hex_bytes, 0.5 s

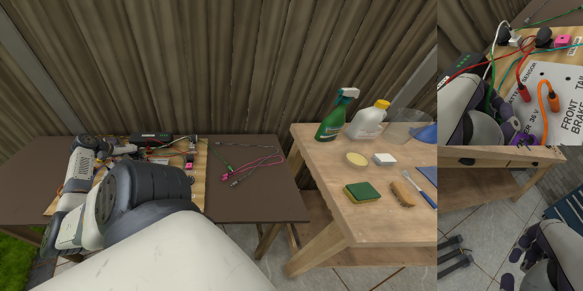R 537 357 -304, -1 100 0, 85 1 52, 6, tips 18 32 106, 18 62 108, 7 44 74, -10 40 66, -22 39 59. L -364 593 501, 26 96 -8, -63 11 -77, 0, tips 26 -59 95, 20 -48 107, 6 -46 60, -10 -43 56, -22 -41 51. Base. Head 58 43. Camera 1447, 0 69 73, 100 0 0

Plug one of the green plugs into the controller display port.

800800800800800800EE080080080080080080080080080080080080080080080089B7B57827FA82E7F0FFF7D08C58987CA7478DF7FC7F77EE8027F77E67FA7F37F5800800800800800
